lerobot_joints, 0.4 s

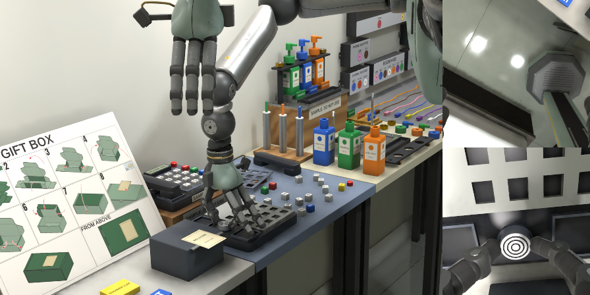R joints 86 9 -123 77 -55 5 9, 534 -54 48, -3 2 -100, -88 48 3, 25, tips 0 -23 145, 23 90 139, 0 20 147, -23 90 139. L joints -18 138 21 102 -73 43 -145, 479 412 471, 0 0 -100, 0 -100 0, 126, tips 0 76 145, 23 -74 147, 0 -74 147, -23 -74 147. Torso joints 821. Base. Camera 262 1490 743, 16 -94 -31, -99 -16 -3
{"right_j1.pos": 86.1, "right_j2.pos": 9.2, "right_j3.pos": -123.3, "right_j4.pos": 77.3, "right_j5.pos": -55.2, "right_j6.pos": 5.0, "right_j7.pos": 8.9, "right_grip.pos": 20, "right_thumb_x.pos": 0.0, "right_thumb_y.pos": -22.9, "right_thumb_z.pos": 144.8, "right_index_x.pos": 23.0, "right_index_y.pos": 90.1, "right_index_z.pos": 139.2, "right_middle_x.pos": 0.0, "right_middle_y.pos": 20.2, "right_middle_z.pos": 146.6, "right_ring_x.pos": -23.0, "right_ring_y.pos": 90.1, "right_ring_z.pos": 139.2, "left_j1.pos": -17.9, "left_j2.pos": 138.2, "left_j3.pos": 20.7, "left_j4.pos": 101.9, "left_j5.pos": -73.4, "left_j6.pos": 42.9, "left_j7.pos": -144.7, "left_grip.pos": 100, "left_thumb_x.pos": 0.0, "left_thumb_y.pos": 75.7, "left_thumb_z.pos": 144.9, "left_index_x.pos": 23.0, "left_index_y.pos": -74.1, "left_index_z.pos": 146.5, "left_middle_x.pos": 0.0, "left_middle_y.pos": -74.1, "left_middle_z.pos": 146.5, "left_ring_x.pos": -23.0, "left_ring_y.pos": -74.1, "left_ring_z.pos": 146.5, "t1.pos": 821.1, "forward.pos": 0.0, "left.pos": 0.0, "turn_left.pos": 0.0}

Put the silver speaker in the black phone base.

{"right_j1.pos": 86.1, "right_j2.pos": 9.2, "right_j3.pos": -123.3, "right_j4.pos": 77.4, "right_j5.pos": -55.3, "right_j6.pos": 5.0, "right_j7.pos": 8.9, "right_grip.pos": 23, "right_thumb_x.pos": 0.0, "right_thumb_y.pos": -25.6, "right_thumb_z.pos": 144.8, "right_index_x.pos": 23.0, "right_index_y.pos": 89.9, "right_index_z.pos": 140.0, "right_middle_x.pos": 0.0, "right_middle_y.pos": 22.6, "right_middle_z.pos": 146.8, "right_ring_x.pos": -23.0, "right_ring_y.pos": 89.9, "right_ring_z.pos": 140.0, "left_j1.pos": -17.9, "left_j2.pos": 138.2, "left_j3.pos": 20.7, "left_j4.pos": 101.9, "left_j5.pos": -73.4, "left_j6.pos": 42.9, "left_j7.pos": -144.7, "left_grip.pos": 100, "left_thumb_x.pos": 0.0, "left_thumb_y.pos": 75.7, "left_thumb_z.pos": 144.9, "left_index_x.pos": 23.0, "left_index_y.pos": -74.1, "left_index_z.pos": 146.5, "left_middle_x.pos": 0.0, "left_middle_y.pos": -74.1, "left_middle_z.pos": 146.5, "left_ring_x.pos": -23.0, "left_ring_y.pos": -74.1, "left_ring_z.pos": 146.5, "t1.pos": 821.1, "forward.pos": 0.0, "left.pos": 0.1, "turn_left.pos": 0.0}
